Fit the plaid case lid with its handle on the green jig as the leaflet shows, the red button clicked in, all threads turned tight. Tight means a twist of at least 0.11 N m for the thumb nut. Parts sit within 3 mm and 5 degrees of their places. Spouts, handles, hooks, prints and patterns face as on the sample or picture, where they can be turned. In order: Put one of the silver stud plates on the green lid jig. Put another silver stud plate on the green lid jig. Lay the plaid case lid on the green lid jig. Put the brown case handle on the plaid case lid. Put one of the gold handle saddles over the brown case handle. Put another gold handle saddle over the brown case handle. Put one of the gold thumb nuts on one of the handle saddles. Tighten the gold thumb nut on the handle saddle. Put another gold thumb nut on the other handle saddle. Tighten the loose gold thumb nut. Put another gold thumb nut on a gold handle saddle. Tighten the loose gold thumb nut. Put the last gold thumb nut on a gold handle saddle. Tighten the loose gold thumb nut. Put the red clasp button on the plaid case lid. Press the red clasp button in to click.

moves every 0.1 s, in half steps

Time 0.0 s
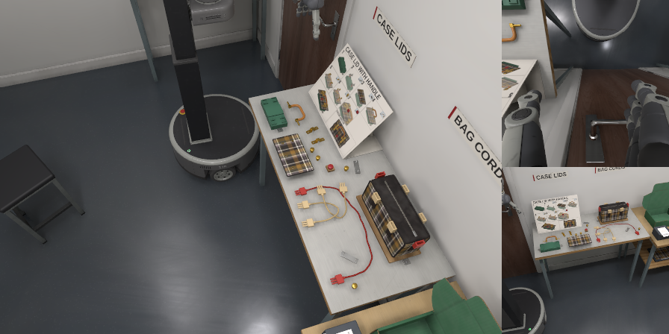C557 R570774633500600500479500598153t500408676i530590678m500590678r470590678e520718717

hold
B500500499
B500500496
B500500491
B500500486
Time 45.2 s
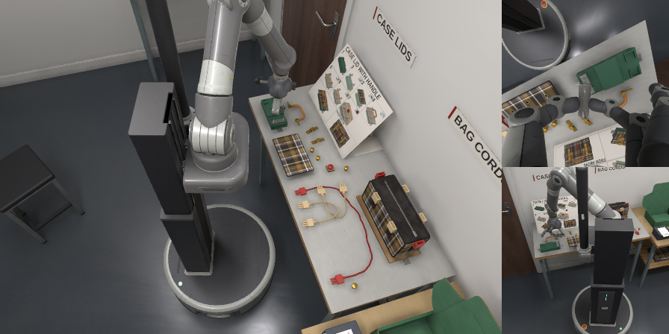C557 R526802530500600500519500598013t500479658i530613666m500515660r470613666e484651495

R436500585500458500500e464514521
R440506587502458500500
R458522589502460500500
R482542586500462500500
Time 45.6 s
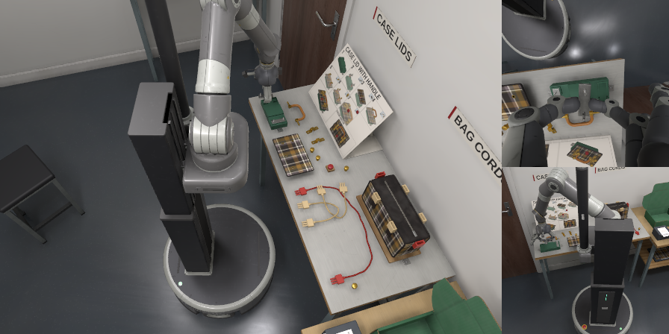C557 R515804547500600500491500600013t500479658i530613666m500515660r470613666e478656501

R513560576500470500500
R537570561502480500500
R541560539504490502500
R536540519504496500500
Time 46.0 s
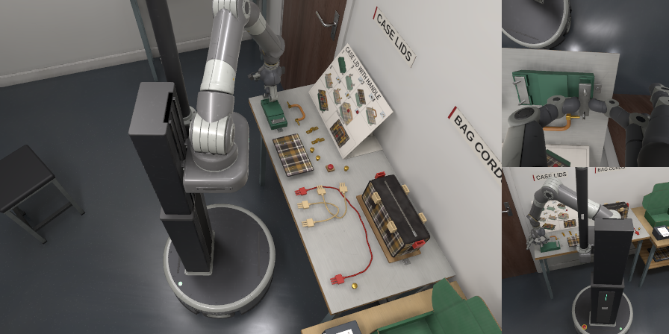C557 R521819561499600500473500596013t500479658i530613666m500515660r470613666e484672510

R520520506
R506506500502500500500
hold
hold
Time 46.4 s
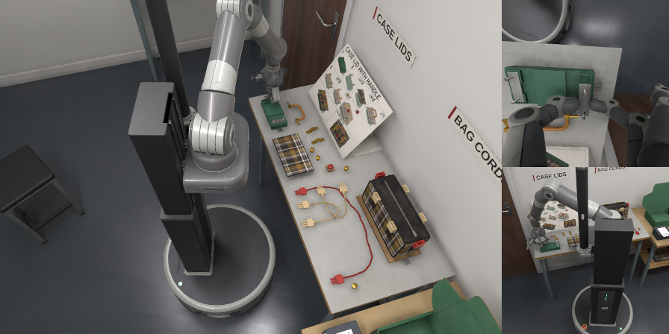C557 R523820562500600500473499596013t500479658i530613666m500515660r470613666e487674511

hold
R500498500
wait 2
R500498498
hold
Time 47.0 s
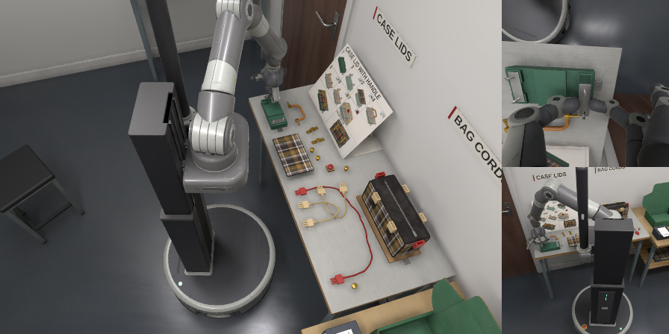C557 R523820562500600501473499596013t500479658i530613666m500515660r470613666e487674511

hold
R496508498508500498500
R492514496516500496500
R492516494518500496500
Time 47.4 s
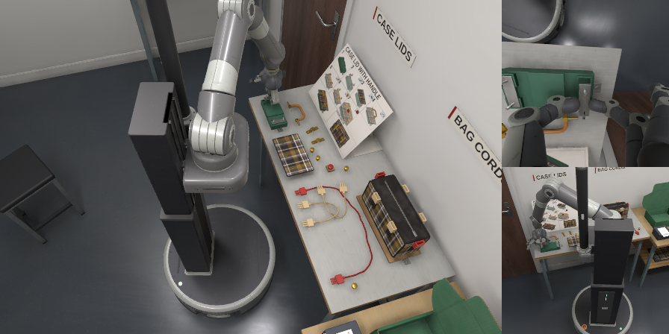C557 R522822562502600508473493596013t500479658i530613666m500515660r470613666e488672510

R494512496516500496500
R496510498
R498508498
R498504498
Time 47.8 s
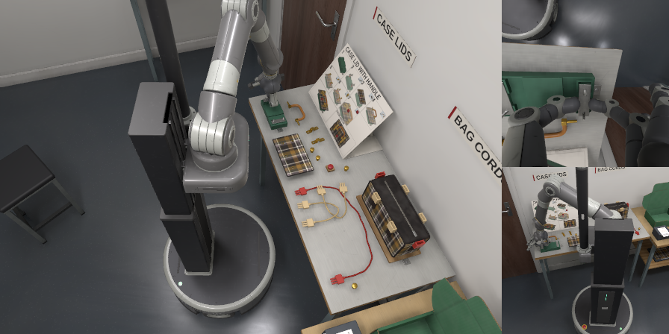C557 R521825561503599513473488595013t500479658i530613666m500515660r470613666e491671509

R498502496
hold
R500502498
R500504500494500500500
